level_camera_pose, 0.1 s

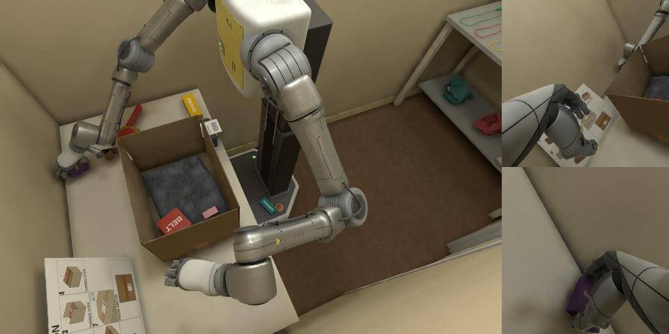R -703 1063 579, -21 96 19, -74 -3 -67, 70, tips 11 6 134, 25 91 135, 7 92 136, -12 89 131. L -131 763 117, -26 97 4, 96 26 -13, 50, tips 13 -18 134, 24 -83 135, 7 -84 135, -12 -84 131. Base. Camera 1886, 2 87 49, 100 -2 0
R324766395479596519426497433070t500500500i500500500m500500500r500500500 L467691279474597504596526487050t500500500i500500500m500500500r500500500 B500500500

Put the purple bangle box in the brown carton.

R325756395481596519426499433055t500518499i499490499m500495499r500498500 L467691280474597504596526487050t500499501
